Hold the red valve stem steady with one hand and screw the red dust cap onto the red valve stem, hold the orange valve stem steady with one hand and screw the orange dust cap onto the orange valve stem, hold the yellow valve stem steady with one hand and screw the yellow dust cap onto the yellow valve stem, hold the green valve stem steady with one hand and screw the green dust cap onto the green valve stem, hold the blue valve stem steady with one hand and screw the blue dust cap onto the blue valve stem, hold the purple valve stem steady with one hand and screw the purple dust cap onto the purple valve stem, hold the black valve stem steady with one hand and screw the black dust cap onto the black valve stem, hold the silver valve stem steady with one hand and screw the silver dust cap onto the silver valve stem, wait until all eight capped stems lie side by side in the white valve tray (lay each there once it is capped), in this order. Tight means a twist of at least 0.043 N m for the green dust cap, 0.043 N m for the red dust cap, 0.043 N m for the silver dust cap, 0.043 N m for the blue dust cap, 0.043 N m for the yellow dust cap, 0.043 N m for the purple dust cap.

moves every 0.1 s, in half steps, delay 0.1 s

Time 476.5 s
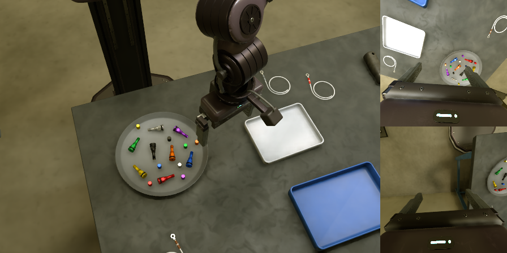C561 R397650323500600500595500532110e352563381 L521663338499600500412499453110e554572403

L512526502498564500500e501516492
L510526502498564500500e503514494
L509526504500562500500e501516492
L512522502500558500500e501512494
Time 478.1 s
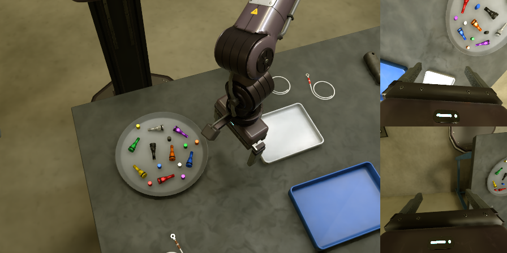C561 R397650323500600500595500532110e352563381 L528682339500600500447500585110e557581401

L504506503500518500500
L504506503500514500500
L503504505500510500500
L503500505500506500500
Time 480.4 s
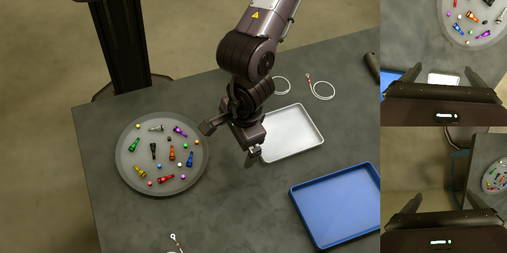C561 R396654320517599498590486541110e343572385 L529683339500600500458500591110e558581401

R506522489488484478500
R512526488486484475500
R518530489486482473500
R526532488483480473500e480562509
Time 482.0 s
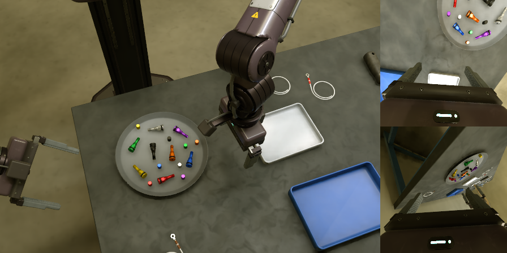C561 R445679318581558503522465591110e347631376 L529683339500600500458500591110e558581401

R606494541491466496500e566518437
R598494546490462500500e568504435
R589494546489462504500e570494435
R581492547486462508500e574482436
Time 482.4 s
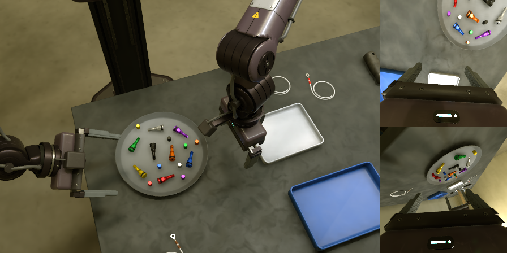C561 R469679327579557522494471596110e361633362 L529683339500600500458500591110e558581401

R569494545484462511500e573472442
R558494541481462513500e575462446
R545496534479464517500e572452452
R534498526476466518500e570448458
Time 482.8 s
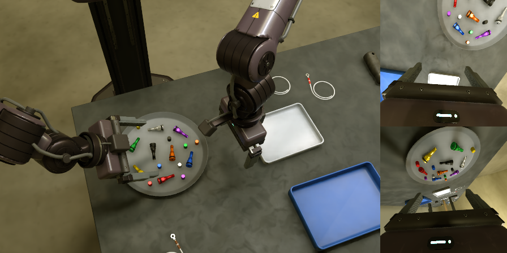C561 R483678336565568535468482593110e377624351 L529683339500600500458500591110e558581401

R523500518476468518500e569446464
R512500510476470520500e566442471
R504498503474472522500e563438477
R495496493474474522500e558438484
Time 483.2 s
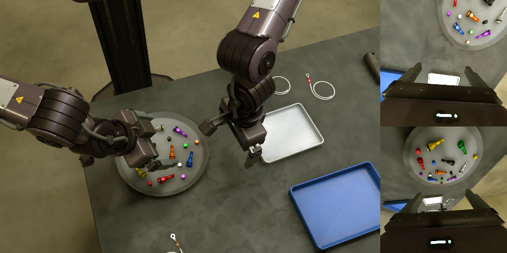C561 R488678339544583535448492585110e390611345 L529683339500600500458500591110e558581401

R491494484476478522500e555436487
R487492479476480522500e552438493
R482490475476482522500e547444498
R481486472478486520500e542444503
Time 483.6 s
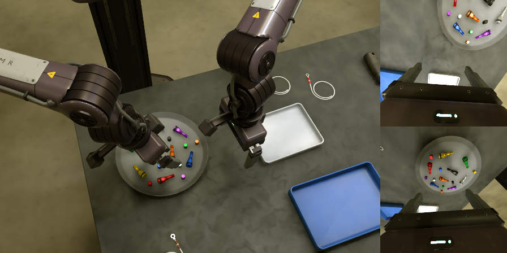C561 R486677335524594524434498575110e400598343 L529683339500600500458500591110e558581401

R479484472478488519500e537450507 L499500504
R479482472481490517500e533456508
R481482472483492515500e533464508
R484482475485492514500e529474507
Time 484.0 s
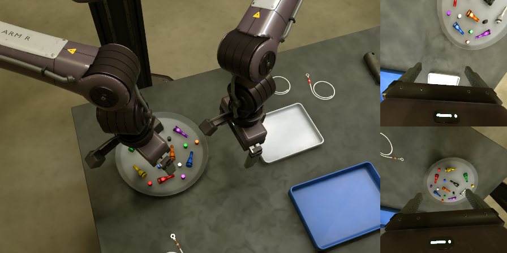C561 R481673328509599510428500570110e407587345 L529683339500600500458500591110e558581401

R485484479488494512500e525476508
R487486483490496508500e519478507
R490488488493498505500
R493492495495498503500
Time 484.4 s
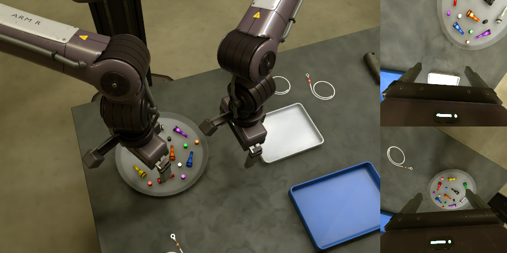C561 R479670323501600502425500567110e410583346 L530683339500600500458500591110e558581401

hold
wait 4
R497498504
hold
R497498504
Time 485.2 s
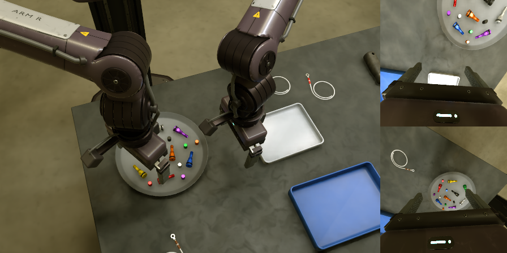C561 R478670322500600501425500566110e410582347 L529683339500600500458500591110e558581401

hold
hold
R500512502498500500460e512498502
R500532502498500500460e516502501
R500560502500500500460e519522495
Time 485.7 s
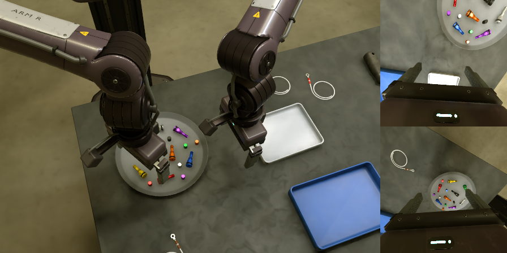C561 R478672322500600500425500566110e411582347 L529683339500600500458500591110e558581401

R500584500e522542492
R500588500500500500460e522558490
R500576498498500500460
R500550502498500500460
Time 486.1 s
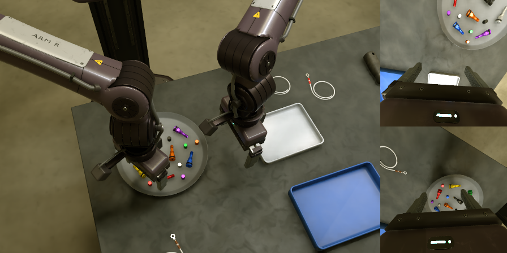C561 R479690322500600501425499566072e414592345 L530683339500600500458500591110e558581401

R499522504500500500460
R500504502500500498466
R498500502
hold
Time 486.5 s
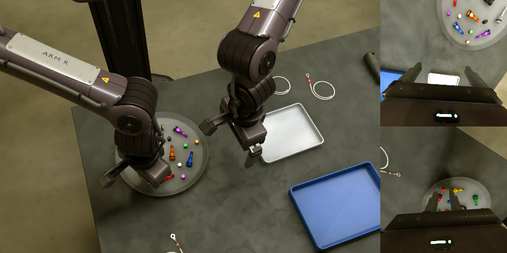C561 R479695322500600500425500566016e414594345 L529683339500600500458500591110e558581401

hold
R500502502 L498498502500500500460
R500506502 L498498502500500500460
R498514502 L500498502500500500460
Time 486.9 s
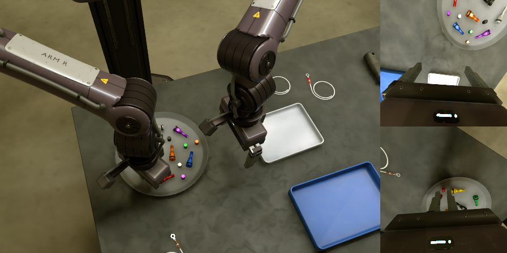C561 R479696322500600500425500566016e415595345 L529683339500600500458500591110e558581401

R498522502
R500524502 L498500502500500500460
R500522502 L498498502500500500460
R498516502 L498498502500500500460
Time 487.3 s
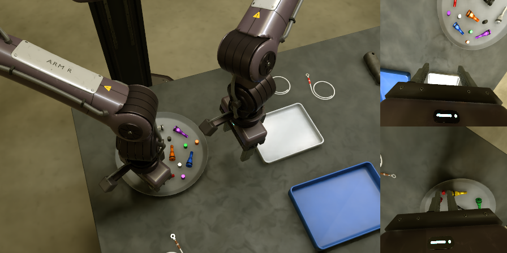C561 R479701322500600500425500566016e416598345 L529683339500600500458500591060e558581401

R498508502498500500484 L500498502498500500466
R498504502
L499498504500500500500
hold
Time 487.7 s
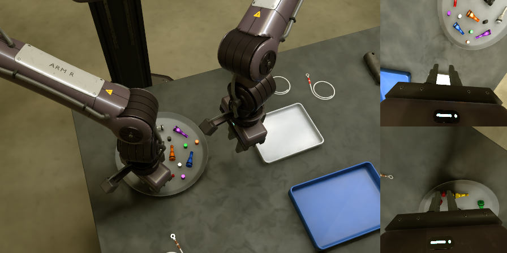C561 R479703322500600500425500566016e416599344 L529683339500600500458500591026e558581401

L498498502
hold
R498496502
R497488504
R499476504
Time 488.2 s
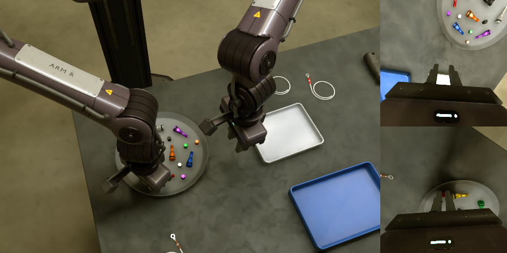C561 R479702322500600500425500566009e416598344 L529683339500600500458500591026e558581401

R499462504500498500500
R499452506502492498500
R500460514503474492500
R498472522502454486500
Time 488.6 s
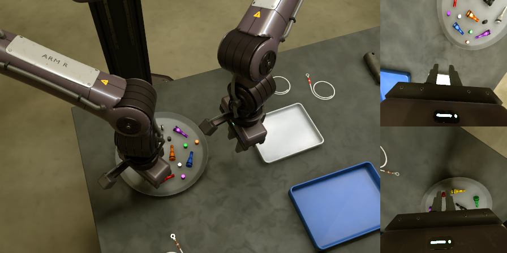C561 R479694323502600501421501562009e412593344 L529683339500600500458500591026e558581401

R498480532500432478500
R499482542497414469500e439480501
R498482546494404466500e434480505
R498482548488400463500e432484508 L496500501
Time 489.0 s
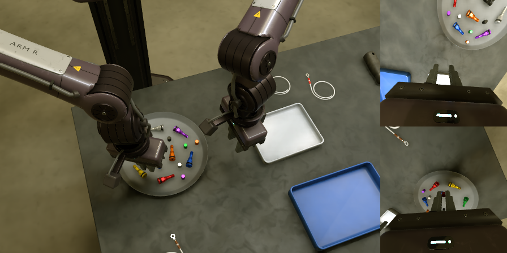C561 R479689330519598505402518509009e398588345 L529683339500600500459500591026e558581401

R500482549481402460500 L486504498
R500480549475404457500 L471506491
R500480549471406456500 L442514482
R500480549465408455500e439520514 L415522475
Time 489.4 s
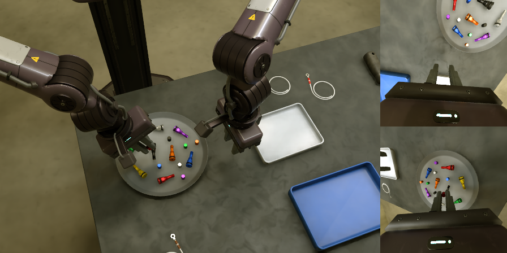C561 R479685341542590513433540438009e383587348 L525684337500600500458500591026e554583397

R498480548457412454500e434526517 L394528467
R498480546454418451500e438532519 L383532461
R499480542455426455500e444534519 L385532463
R499482538458438460500e452536518 L396528467
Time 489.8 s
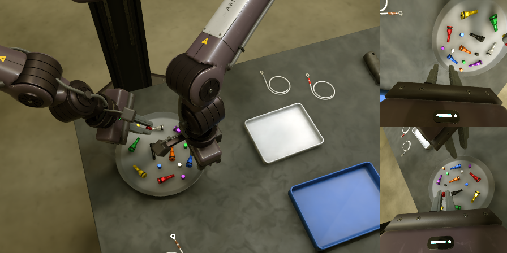C561 R479681351561577520500525403009e369593352 L501691329500600501458500591026e535590385

R501488529469458470500 L423520476
R501492518479474482500 L450512485
R502496511489488492500 L479506494
R503498507496496497500 L496502501
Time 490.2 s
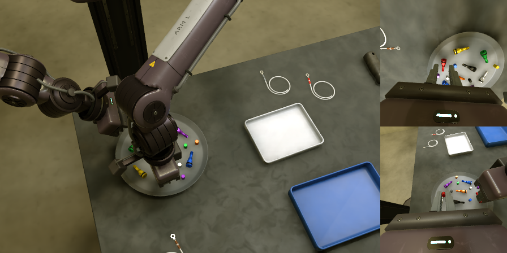C561 R478679356569568523531501405009e364596354 L485696324500600500459500591026e523595381

hold
hold
L500498502
hold
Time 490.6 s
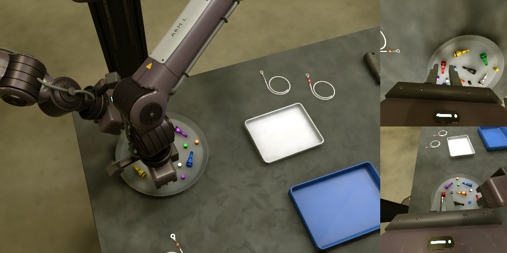C561 R479679356570568523532500405009e364596355 L485696324500600500458500591026e523595381

hold
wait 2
L501498504500498500500
R502498502
R504498501
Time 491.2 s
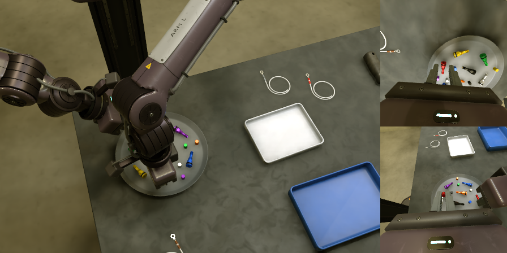C561 R479679356570568523532500405009e364596354 L485696324500600500458500591026e523595381

hold
hold
hold
L502502502
L502508502
